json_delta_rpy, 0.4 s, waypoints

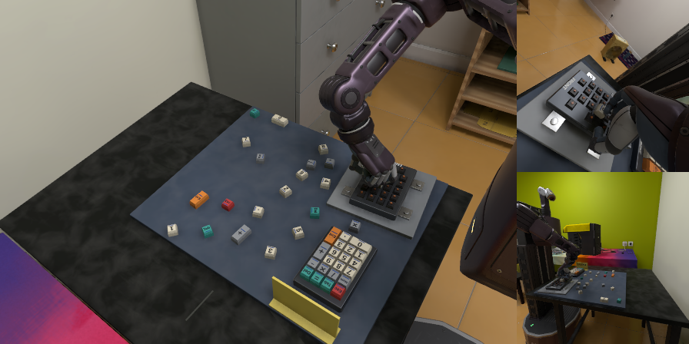R 307 -203 56, 13 0 -99, -99 -1 -13, 14, tips 14 20 91, 15 56 88, 5 37 62, -8 34 55, -18 33 50. Base. Camera 152 353 665, 43 -54 -72, -82 -56 -6

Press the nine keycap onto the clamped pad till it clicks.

{"arm": {"position": {"x": 9.7, "y": 12.0, "z": 15.5}, "rotation": {"roll": 0.0, "pitch": 4.8, "yaw": 3.0}, "grip": 0.24, "thumb": {"thumb_x": 0.0, "thumb_y": -0.1, "thumb_z": 0.0}, "index": {"index_x": -1.8, "index_y": 9.1, "index_z": 7.5}, "middle": {"middle_x": 0.0, "middle_y": 0.1, "middle_z": -0.5}, "ring": {"ring_x": 0.0, "ring_y": 0.1, "ring_z": -0.4}, "little": {"little_x": -0.6, "little_y": -0.2, "little_z": -0.6}}, "base": {"forward": 0.1, "left": 0.0, "turn_left": 0.0}}
